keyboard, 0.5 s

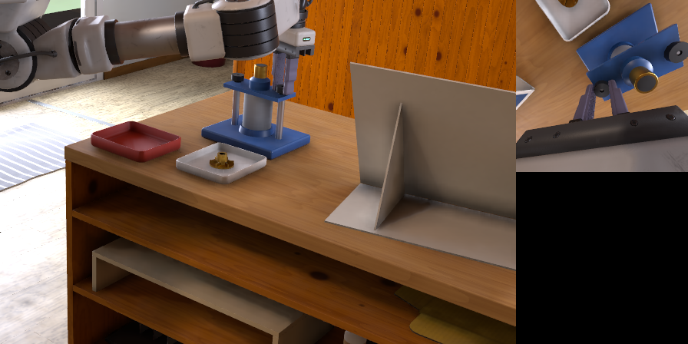R 84 477 1629, 0 100 -1, -60 0 80, 23. Base. Camera 608, 3 38 93, 100 -7 0

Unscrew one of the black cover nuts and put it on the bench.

> d1 q64 x10
